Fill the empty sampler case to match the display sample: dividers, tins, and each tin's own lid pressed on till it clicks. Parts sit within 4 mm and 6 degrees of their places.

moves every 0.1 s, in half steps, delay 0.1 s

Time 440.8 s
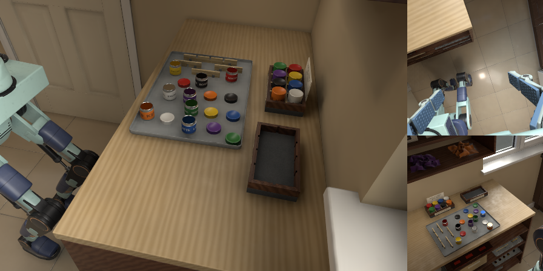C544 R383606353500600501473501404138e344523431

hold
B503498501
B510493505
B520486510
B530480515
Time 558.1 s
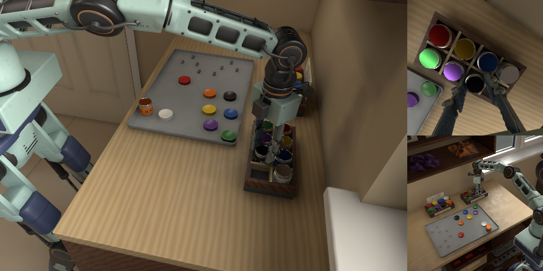C544 R543643385500600500556500417042e457552385

hold
R500500500500500500514
hold
hold
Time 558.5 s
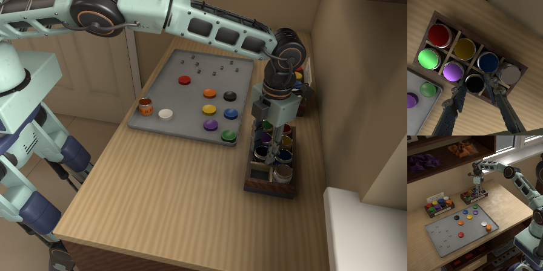C544 R543643385500600500556500417046e457552385

hold
R500496500
R498470502
R491446507
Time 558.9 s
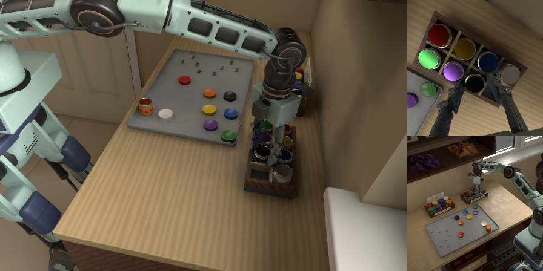C544 R543642385500600500556500417057e457552385

R461454525
R431478545
R414494553e450410484
R412498555
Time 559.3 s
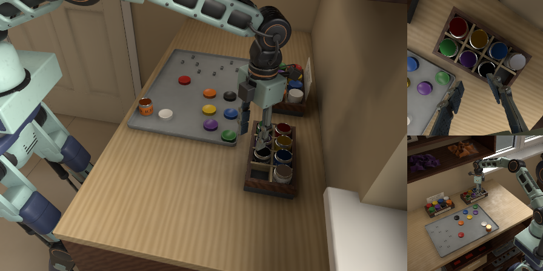C544 R533634392501600499556499417057e451537384

R412500555502502502500
R412500557
R412500557
R410500558
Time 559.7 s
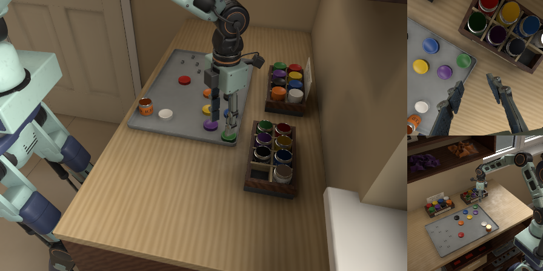C544 R514634404501600500555499417057e441521384

R412500557
R414500557
R414500557
R414500557e465464523
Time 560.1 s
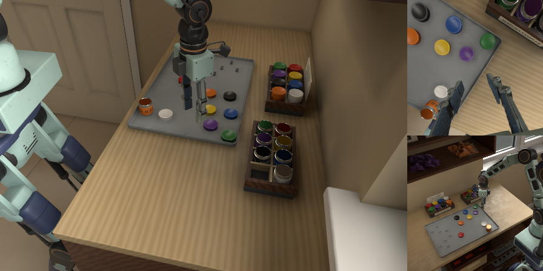C544 R495634416501600500555499417057e432510390

R412500557e463468525
R414500555e463470529
R414500557e466470531
R415500559e466472533
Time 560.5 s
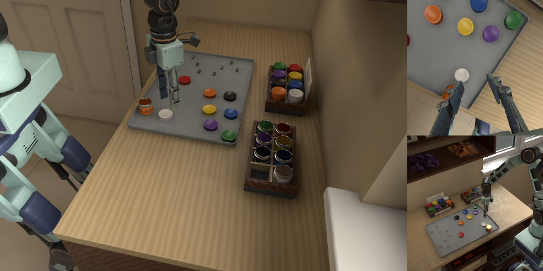C544 R476634429501600500555499417057e423502396

R414504557500502502500e468476534
R420510552
R448528533
R478542515
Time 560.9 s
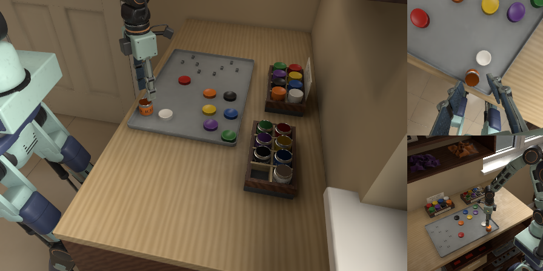C544 R460635439501600499554499416057e416497404

R496532502502500502500
R500512500
hold
R502500500
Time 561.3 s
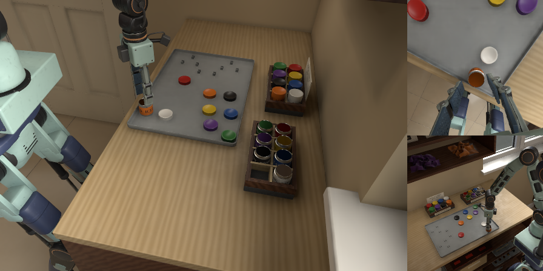C544 R457641441500600500554500416057e420499406

R502504500
R504520498
R505536495
R504532498
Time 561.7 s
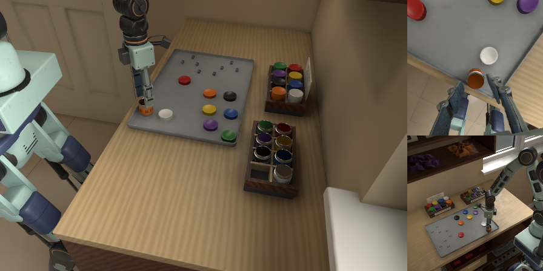C544 R457644440500600500554500416057e422500406

R502516500500502500460
R500506500500500500460
R500502500500500498460
R500502500500500498460
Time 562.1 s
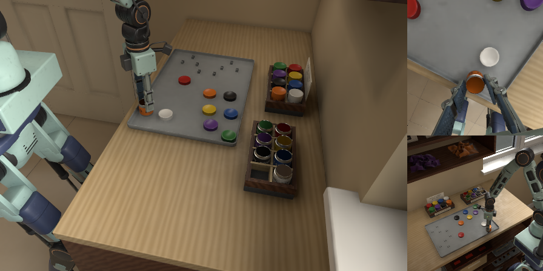C544 R458648440500600500554500416043e426502407

R500502500500500500490
R500502500500500500490
R500502500500500500490
hold
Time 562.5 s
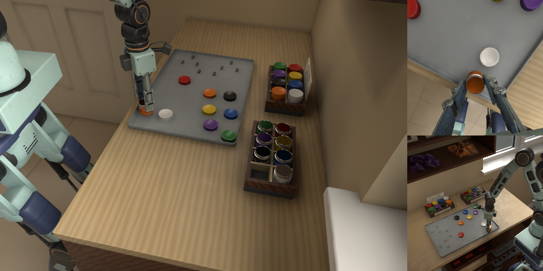C544 R458648440500600500554500416043e425502407

hold
hold
hold
R511478489
R525458475
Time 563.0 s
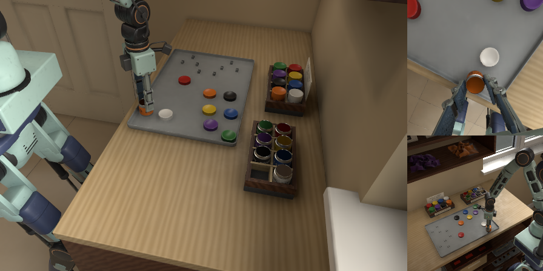C544 R458648440500600500554500416043e425502407

R547462456
R567480439
R576490430
R578492428
